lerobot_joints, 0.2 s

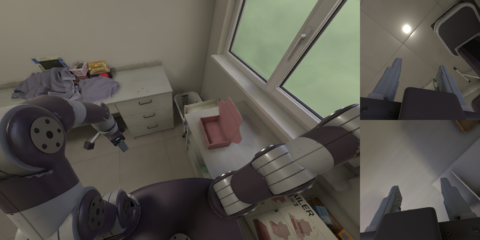R joints 76 26 21 96 -6 33 44, 146 -593 197, -4 -7 -100, -90 43 1, 67. L joints 8 -6 25 118 0 44 -58, 338 225 295, 0 0 -100, -77 -64 0, 60. Torso joints 719. Base. Camera 16 -13 839, 61 -9 -78, -14 -99 0
{"right_j1.pos": 76.2, "right_j2.pos": 25.8, "right_j3.pos": 21.5, "right_j4.pos": 96.4, "right_j5.pos": -6.0, "right_j6.pos": 32.9, "right_j7.pos": 44.4, "right_grip.pos": 71, "left_j1.pos": 7.6, "left_j2.pos": -6.1, "left_j3.pos": 24.8, "left_j4.pos": 117.5, "left_j5.pos": -0.2, "left_j6.pos": 43.6, "left_j7.pos": -57.5, "left_grip.pos": 63, "t1.pos": 719.4, "forward.pos": 0.0, "left.pos": 0.0, "turn_left.pos": 0.0}

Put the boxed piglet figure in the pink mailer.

{"right_j1.pos": 83.2, "right_j2.pos": 30.8, "right_j3.pos": 23.2, "right_j4.pos": 92.1, "right_j5.pos": -12.9, "right_j6.pos": 29.3, "right_j7.pos": 58.9, "right_grip.pos": 71, "left_j1.pos": 7.6, "left_j2.pos": -6.1, "left_j3.pos": 24.8, "left_j4.pos": 117.6, "left_j5.pos": -0.4, "left_j6.pos": 43.6, "left_j7.pos": -57.4, "left_grip.pos": 63, "t1.pos": 719.4, "forward.pos": -0.1, "left.pos": -0.1, "turn_left.pos": 0.0}
